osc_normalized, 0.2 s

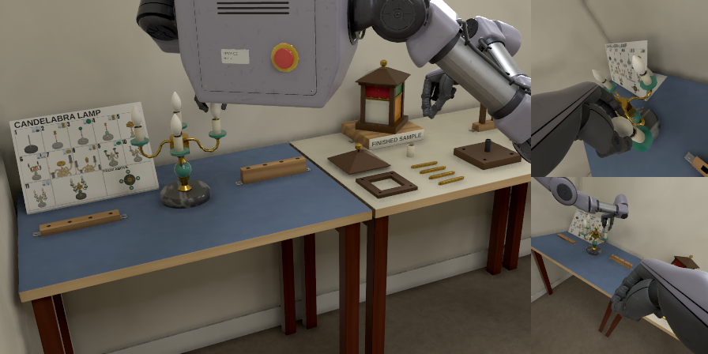R 395 -256 376, -21 25 -94, 66 75 5, 0, tips 15 41 124, 21 52 125, 5 49 125, -12 41 60, -27 39 55. L 606 398 294, 1 0 -100, 37 -93 0, 38, tips 15 -20 124, 23 -74 125, 5 -73 125, -11 -40 66, -27 -38 59. Base. Camera -1037 -350 831, 86 31 -40, 32 -95 -5

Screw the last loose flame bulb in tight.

[0.000, 0.000, 0.000, 0.000, 0.000, 0.000, 1.00, 0.000, 0.000, 0.000, 0.000, 0.000, 0.000, 0.000, 0.000, 0.000, 0.000, 0.000, 0.000, 0.000, 0.000, 0.000, 0.000, 0.000, 0.000, 0.000, 0.000, 0.000, 0.31, -0.001, -0.030, -0.001, 0.003, 0.027, 0.000, 0.000, 0.025, 0.000, 0.000, 0.000, 0.000, 0.000, 0.000, 0.000, 0.000, 0.000, 0.000]
